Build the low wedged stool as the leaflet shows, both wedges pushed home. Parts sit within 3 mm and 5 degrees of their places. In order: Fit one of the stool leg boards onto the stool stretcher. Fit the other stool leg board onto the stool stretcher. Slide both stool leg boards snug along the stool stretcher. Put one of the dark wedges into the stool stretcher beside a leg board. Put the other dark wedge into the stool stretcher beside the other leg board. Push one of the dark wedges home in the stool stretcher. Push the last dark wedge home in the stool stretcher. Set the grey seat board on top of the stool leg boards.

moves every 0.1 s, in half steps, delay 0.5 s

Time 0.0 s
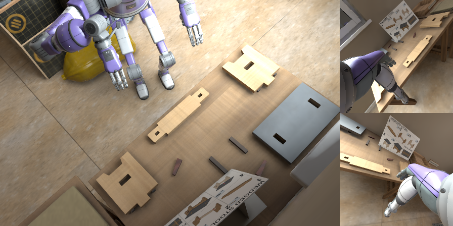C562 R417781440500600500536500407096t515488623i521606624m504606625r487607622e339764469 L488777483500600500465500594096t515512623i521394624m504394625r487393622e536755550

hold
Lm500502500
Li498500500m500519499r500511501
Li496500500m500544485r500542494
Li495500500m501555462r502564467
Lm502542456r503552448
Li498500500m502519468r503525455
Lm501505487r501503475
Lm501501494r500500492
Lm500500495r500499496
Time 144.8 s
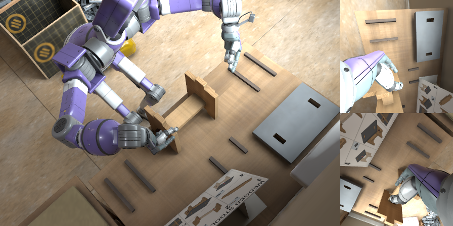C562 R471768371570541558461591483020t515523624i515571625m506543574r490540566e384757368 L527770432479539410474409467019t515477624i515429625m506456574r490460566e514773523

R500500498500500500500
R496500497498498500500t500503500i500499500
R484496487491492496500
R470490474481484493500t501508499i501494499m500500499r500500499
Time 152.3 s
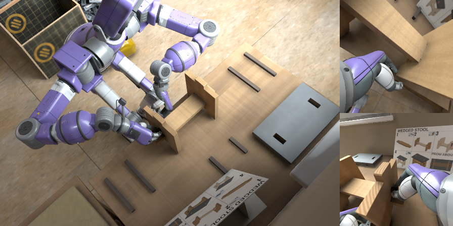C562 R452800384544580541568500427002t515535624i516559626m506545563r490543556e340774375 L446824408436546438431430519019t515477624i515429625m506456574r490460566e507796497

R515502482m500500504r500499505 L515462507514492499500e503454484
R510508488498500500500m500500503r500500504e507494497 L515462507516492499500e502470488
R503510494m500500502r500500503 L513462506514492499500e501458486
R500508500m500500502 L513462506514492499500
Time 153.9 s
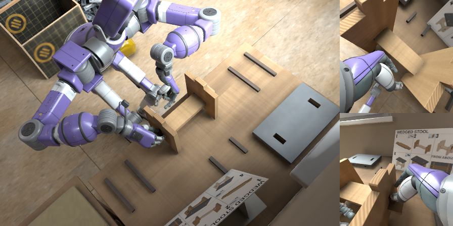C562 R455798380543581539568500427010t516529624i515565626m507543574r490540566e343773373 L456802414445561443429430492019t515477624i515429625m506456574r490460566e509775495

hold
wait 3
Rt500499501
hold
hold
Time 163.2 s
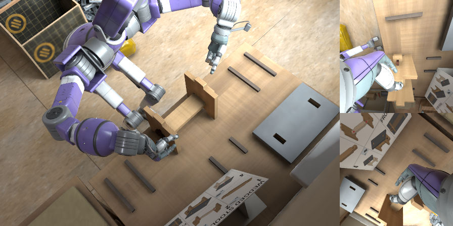C562 R472770359570541558475591466019t515523624i515571625m507543574r490540566e378746371 L510774434465531412511407464019t515477624i515429625m506456574r490460566e513771529

B510519495
B512522494
B513525494
B514528493
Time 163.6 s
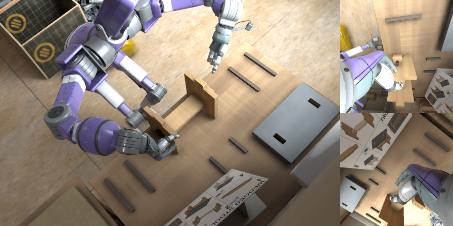C562 R474770360571541557474591466019t515523624i515571625m507543574r490540566e380746372 L512774435464531412510407463019t515477624i515429625m506456574r490460566e515771530

B515531492
B517533492
B518535491
B519536491
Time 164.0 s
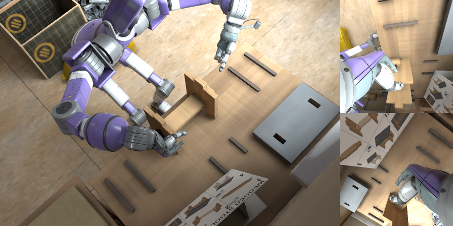C562 R481770363572541556474591467019t515523624i515571625m507543574r490540566e388746377 L521774437463531412510407463019t515477624i515429625m506456574r490460566e526771532

B520538490
B520539490
B520540490
B520539490
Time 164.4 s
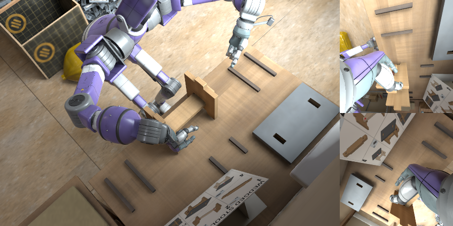C562 R492770368573541555473591468019t515523624i515571625m507543574r490540566e399746384 L533774440461531413509407463019t515477624i515429625m506456574r490460566e541771535

B521539490
B521539490
B520538491
B520538490
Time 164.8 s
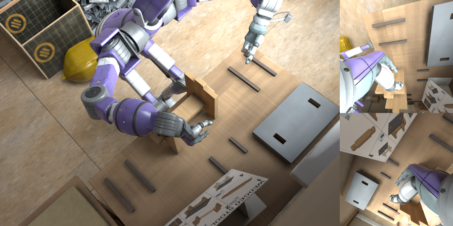C562 R505770372575541552472591468019t515523624i515571625m507543574r490540566e413746391 L549774444458531415508407463019t515477624i515429625m506456574r490460566e559771539

B518536491
B517534491
B517533492
B516531492
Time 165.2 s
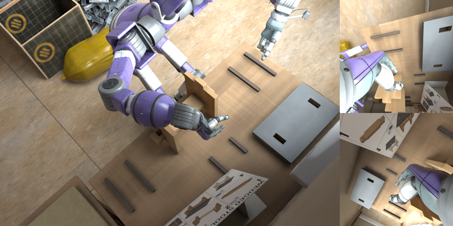C562 R517771376576541550471591469019t515523624i515571625m507543574r490540566e423746397 L562774446456531416507408463019t515477624i515429625m506456574r490460566e572771541

B514528493
B513525494
B511522495
B510519495
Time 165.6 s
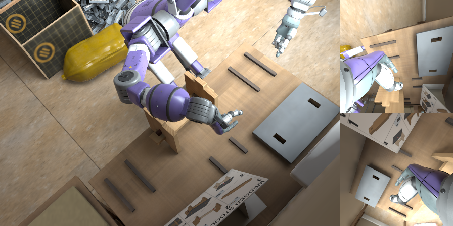C562 R530770380577541548470591470019t515523624i515571625m507543574r490540566e439746404 L577774449453531417506407462019t515477624i515429625m506456574r490460566e593771543

B508515496
B506512497
B504508498
B502505498
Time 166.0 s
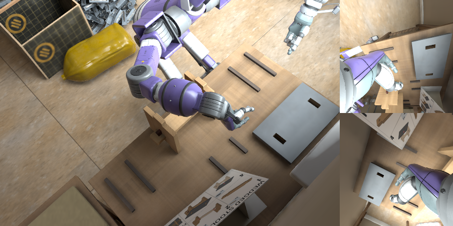C562 R540770383578541547470591470019t515523624i515571625m507543574r490540566e449746409 L588774451452531418505407462019t515477624i515429625m506456574r490460566e605771545

hold
hold
hold
hold
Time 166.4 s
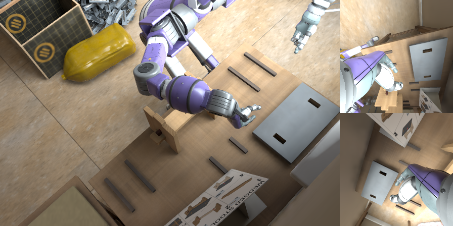C562 R544770384579541546470591471019t515523624i515571625m507543574r490540566e452746410 L593774451451531418505407462019t515477624i515429625m506456574r490460566e610771545

hold
R507516495 L515514495499500496500
R515536486e512528488 L531532487497500491500
R524562478e522546482 L550556472497502485500
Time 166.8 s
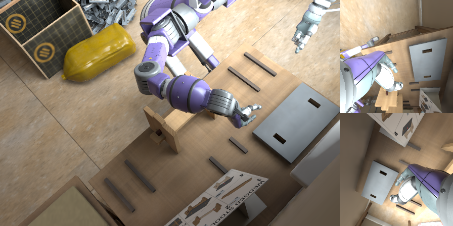C562 R544770384579541546469591471019t515523624i515571625m507543574r490540566e453746411 L593774452451531418505407462019t515477624i515429625m506456574r490460566e611771545

R530580469e528550483 L562570462495502481500
R533592465e533544486 L567580455494500477500
R533594465500502500500e534538490 L567582453494500475500
R531598465e541540489 L566586451494500475500
R529600463e544542494 L561588452494498477500
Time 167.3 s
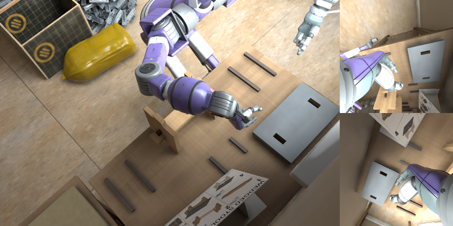C562 R545774383579541546470591471019t515523624i515571625m507543574r490540566e455749410 L596777450452531418502407463019t515477624i515429625m506456574r490460566e612772545

R527598464 L557592453494498477500
R524586470 L548586458493498481500
R516566479 L534568470496498487500
R509542485 L520548481497498491500
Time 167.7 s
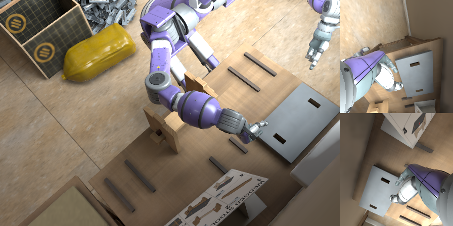C562 R553795375579541546469591471019t515523624i515571625m507543574r490540566e464760406 L612795440456536418485407467019t515477624i515429625m506456574r490460566e611779539

R503520494 L510524492499498496500
R500506498
hold
hold
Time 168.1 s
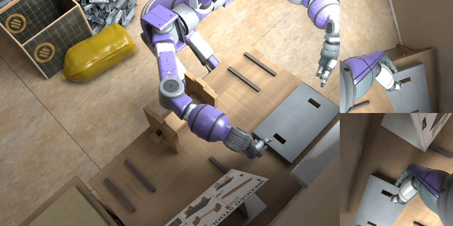C562 R558812369579541546469591471019t515523624i515571625m507543574r490540566e472767405 L622812432462539416472409470019t515477624i515429625m506456574r490460566e610785535

hold
hold
R502520502 L498520498
R507538507 L493536493e496510499
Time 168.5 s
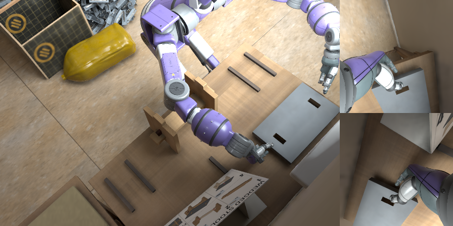C562 R559818367579541545469591471019t515523624i515571625m507543574r490540566e474771406 L625818429464539415469409471019t515477624i515429625m506456574r490460566e609787533

R516534515500498500500 L484534485
R524516523 L478516478
R528506525 L472508475
R524502523 L474502477
R516500515 L482500485
hold
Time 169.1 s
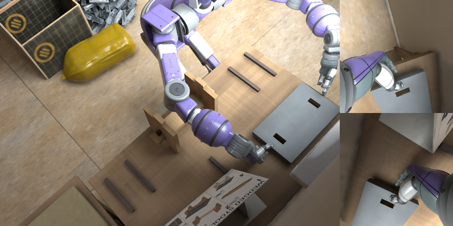C562 R559822367579541545469591471019t515523624i515571625m507543574r490540566e475772406 L624822429464539415469409471019t515477624i515429625m506456574r490460566e609789532

hold
hold
hold
hold
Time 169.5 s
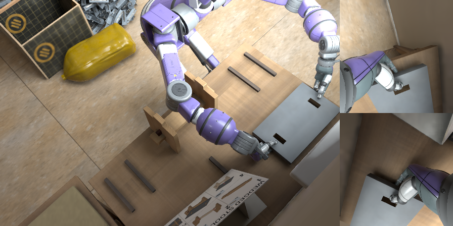C562 R565824373579541546469591471019t515523624i515571625m507543574r490540566e476773406 L619824423464539415470409471019t515477624i515429625m506456574r490460566e608790529

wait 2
Rt500505500i500496500 Lt500496500i500504500
hold
Lt500496500
Rt500504500i500496500 Lt500496500i500504500
Rt500499500i500496500 Lt500501500
Ri500496500 Li500504500
Rt500504499i500497499 Li500504500
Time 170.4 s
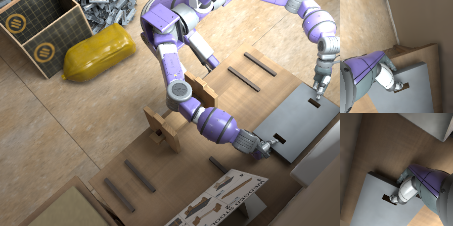C562 R565824373579541546469591471018t515524624i515570625m507543574r490540566e476773406 L618824423464539415469409471018t515477624i515430625m506456574r490460566e608790528

Rt501516496i502487496m500500498r500500498 Li500504500
R500498500t502526492i504478492m500500497r500500497 Lt500494499i500505499
Rt503528490i505475490m500500497 Lt501483496i502514495m500500497r500500497
Ri504474489m500500497r500500497 Lt502473491i504524490
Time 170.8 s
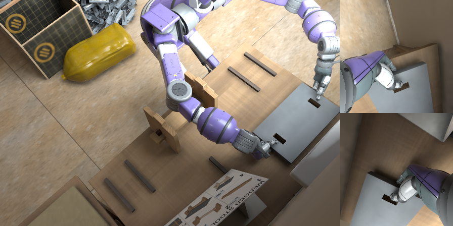C562 R565824373579541546469591471013t515527624i515565625m507543574r490540566e476773406 L618824423464539415469409471013t515474624i515435625m506456574r490460566e608790528

R498500498t501525490m500500497r500500497 Lt503473491i505525489m500500497r500500497
R498488498t496526490m500500497 L502488500t503473491i505526489m500500497r500500497
R498470498t496526490m500500497r500500497 L502470500m500500497r500500497
R498446498 L502446502m500500497
R498424500t498526490i492474488m500500497r500501497 L502422502m500500497r500500497
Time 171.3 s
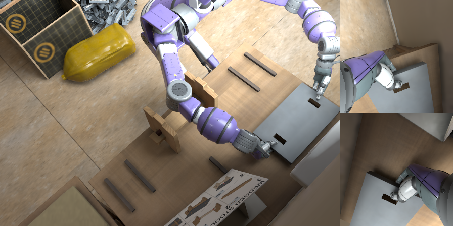C562 R565824373579541546470591471008t521530624i526564625m507543570r490540563e476773406 L618824423464539415470409471010t515472624i515438625m507456572r490460564e607790528

R498404500t501525491i492473488m500500497 L502406502e503452492
R498394500t505523491r500501498 L500394502t510476491m500500497r500499497e502444490
R500390500t508523491i499473488m500501498r500501499 L500390502e499442486
R500388500i504474489r500501499 L502386500t504475491i505528488m500500497e493444481
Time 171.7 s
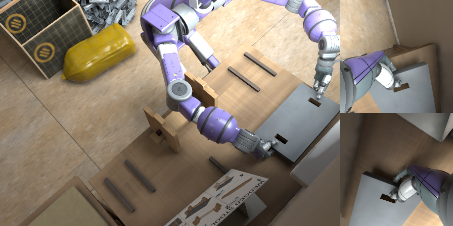C562 R565819373579541546469591472007t518531624i528563625m507543567r490540559e476770406 L618819423464539415470409471008t512470624i515437625m507456569r490460560e608788528

R497388504t504524491i504473489r500501499 L499388504t500476491r500499499e492440486
R490390510t501524491i500472488m500501499r500501499 L494390511
R479398529e479446513 L482398529
R464418552i505473489 L466418553m500499499r500499499
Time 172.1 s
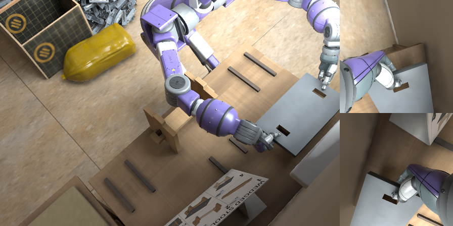C562 R565801373579541546470591471007t516532624i515565625m507543564r490541557e477764407 L618801423464539415470409471008t516470624i515437625m507456566r490459558e608780527

R450440572 L454438575
R442462585e401498494 L446462586
R445476578500502500500e414518493 L449476578
R459486560e440524495 L463486560
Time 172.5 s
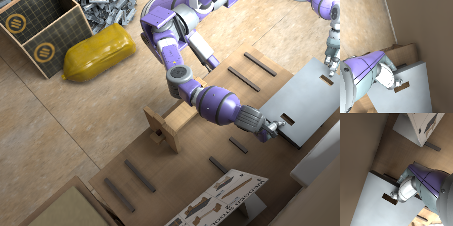C562 R564776376579541546470591471008t517532624i515565625m507545562r490543556e478751410 L617776425464539415470409471008t518469624i517437626m507456564r490458556e607765524

R475494536e470516497 L479494537500502500500
L491500517
R495500503
hold
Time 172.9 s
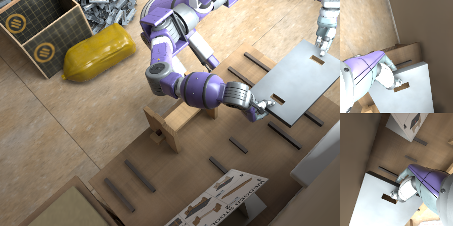C562 R553766392579541545470591471008t518532624i520565626m507545562r490543556e459749409 L606766441464539415469409471008t516469624i517436626m507455563r490457555e610764537

hold
B499499500
Rt504523491i500472487 B498496500
L500498502 B495493500
